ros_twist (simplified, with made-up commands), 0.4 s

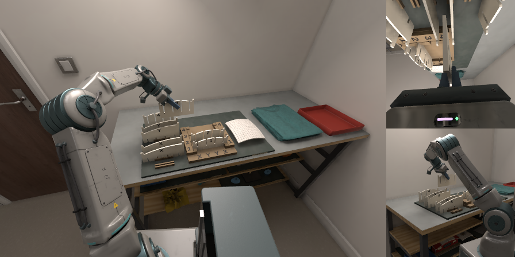R -27 -603 198, -65 -12 -75, 19 -98 0, 5. Base. Head -93 39. Camera -80 65 592, -4 -77 -63, -100 5 0

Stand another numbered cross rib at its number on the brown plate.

twist: {linear: {x: -0.221, y: 0.077, z: -0.023}, angular: {x: 0.00, y: 0.00, z: 0.00}}
gripper: {position: 0.000}
cmd_vel: {linear: {x: 0.000, y: 0.000}, angular: {z: 0.000}}
head: {pan: 0.00, tilt: 0.00}
